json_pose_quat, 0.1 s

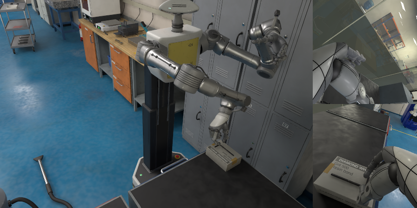R 574 -89 221, 34 0 -94, 0 -100 0, 8, tips 17 33 122, 19 68 123, 7 47 80, -11 44 71. L 601 40 696, 7 -100 -4, -94 -8 32, 104, tips 9 10 133, 25 -112 135, 7 -113 135, -11 -113 131. Camera 1145 -861 1042, -70 46 -55, 55 84 1
{"right": {"position": [0.574, -0.089, 0.221], "rotation": [0.002, 0.985, -0.001, 0.173], "gripper": 0.008, "thumb": [0.017, 0.033, 0.122], "index": [0.019, 0.068, 0.123], "middle": [0.007, 0.047, 0.080], "ring": [-0.011, 0.044, 0.071]}, "left": {"position": [0.601, 0.040, 0.696], "rotation": [0.548, 0.601, -0.399, 0.424], "gripper": 0.104, "thumb": [0.009, 0.010, 0.133], "index": [0.025, -0.112, 0.135], "middle": [0.007, -0.113, 0.135], "ring": [-0.011, -0.113, 0.131]}}

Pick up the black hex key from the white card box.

{"right": {"position": [0.580, -0.090, 0.207], "rotation": [0.001, 0.985, -0.001, 0.175], "index": [0.018, 0.068, 0.123], "ring": [-0.011, 0.044, 0.072]}, "left": {"rotation": [0.547, 0.601, -0.400, 0.424]}}
